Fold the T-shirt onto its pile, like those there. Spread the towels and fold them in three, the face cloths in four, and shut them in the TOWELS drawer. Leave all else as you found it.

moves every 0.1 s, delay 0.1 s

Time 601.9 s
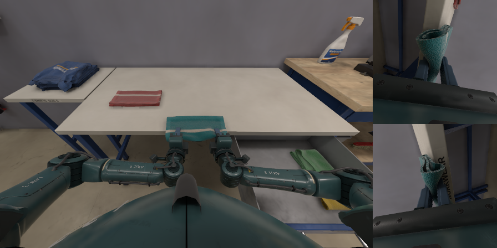C545 R539606347501521598500598479011e612583278 L496606347501521598500402521020e421587292 E500546

L500500500500500500490
L500500500500500500490
L500500500500500500493
L500500500500500500493
L500500501500500500494
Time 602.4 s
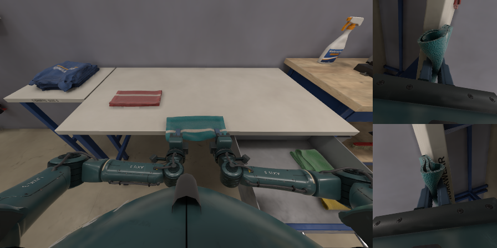C545 R539606347501521598500598479011e612583278 L496606347501521598500402521012e421587292 E500546

L500500501500500500494
L500500501500500500494
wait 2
R500496499499500499500 L500495501
R500491498498500499500 L500490500498500500500
R500485498496499500500 L499485499496499500500
R500480499494499500500 L499481499494499500500e500490508
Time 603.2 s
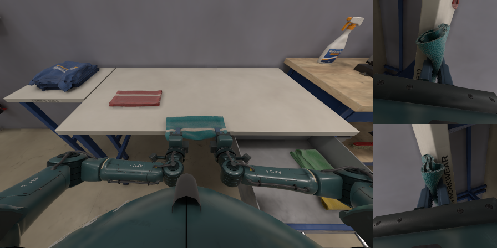C545 R539604346501523597500597477011e612582278 L496604346501523597500403523011e420586292 E500546

R500477500492500500500 L500478501492500500500
R500475502490501500500 L499476502489500501500
R499476504488500500500e498483517 L498476504487500501500
R498476506486499500500 L499475506486500500500
R498477506485500499500 L499477507485500500500
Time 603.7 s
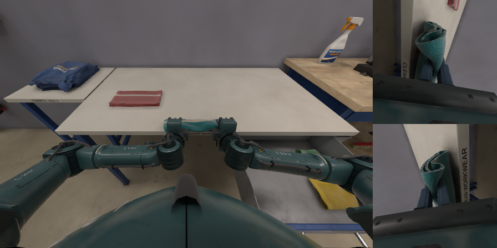C545 R539591347501540592500592460011e613576284 L495591348500540591500409540011e421581297 E500546

R497477505484500499500 L499476506485500500500
R497477505484500500500 L498476505485500500500
R497477505485500500500 L497477505485500500500
R497479504486500500500 L497479504486500500500
R497481503487500500500 L498481503487500500500
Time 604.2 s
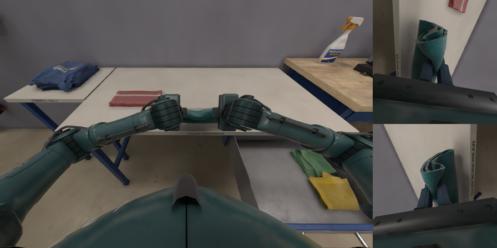C545 R538579350501564577500577436011e608566294 L494579351500564577500423564010e424573304 E500546

R498485502489500500500 L498484502489500500500e505482510
R498489501492500500500 L498489502492500500500e501485507
L499494501e500491504
R499498500
hold
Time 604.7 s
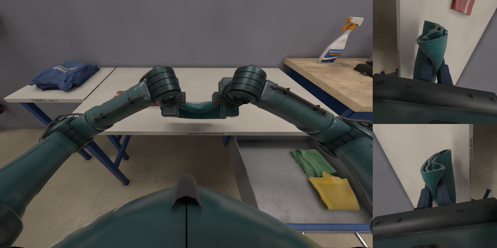C545 R537573351501574567500567426011e604561300 L493572351500574567500433574010e426565308 E500546

R500500500
hold
R500500500499499500500
R500500500
hold
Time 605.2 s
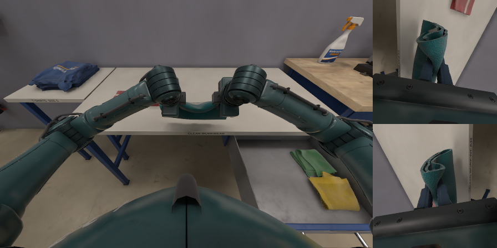C545 R537573351501574567501567426011e604561300 L493572351500574567500433574010e426565308 E500546

hold
hold
hold
hold
hold
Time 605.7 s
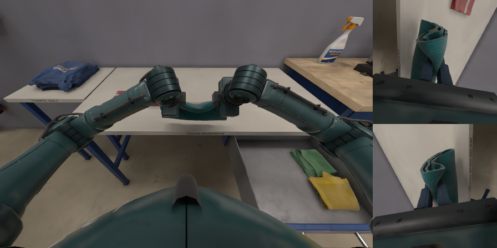C545 R537573351500574567501567426011e604561300 L493572351500574567500433574010e426565308 E500546

hold
hold
hold
hold
hold
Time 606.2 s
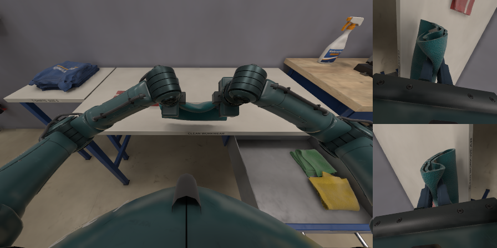C545 R537573351501574567501567426011e604561300 L493572351500574567500433574010e426565308 E500546

hold
hold
B498499500
B491493500
B479485500
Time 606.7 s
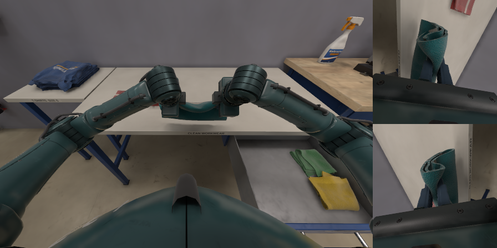C545 R537573351501574567501567426011e604561300 L493573351500574567500433574010e426565308 E500546

B468478500
B462473499
B461473499
B466476500
B476483500
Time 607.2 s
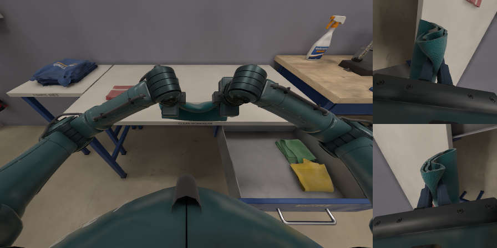C545 R537573351500574567500567426011e602561302 L493572351500574567500433574010e425565310 E500546

B489492500
L498502502499500500500 B498497500
B501496500
B501492500
B500487500
